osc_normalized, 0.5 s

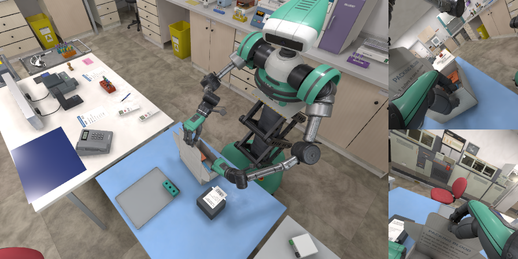R 618 21 276, 25 26 -93, 97 -1 26, 0, tips 15 41 124, 23 54 126, 6 54 125, -10 42 56, -22 42 51. L 520 103 69, 0 -34 -94, 1 94 -34, 5, tips 15 -33 124, 23 -52 125, 5 -53 124, -10 -42 56, -22 -42 51. Base. Camera 949 535 1070, -36 -55 -75, -82 57 -2

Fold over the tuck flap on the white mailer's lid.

[-0.123, 0.001, -0.038, -0.004, -0.673, -0.002, 1.00, 0.000, 0.000, 0.000, 0.000, 0.000, 0.000, 0.000, 0.000, 0.000, 0.000, 0.000, 0.000, 0.000, 0.000, 0.000, 0.000, 0.000, 0.000, 0.000, 0.000, 0.000, 1.00, 0.000, 0.000, 0.000, 0.000, 0.000, 0.000, 0.000, 0.000, 0.000, 0.000, 0.000, 0.000, 0.000, 0.000, 0.000, 0.000, 0.000, 0.000]
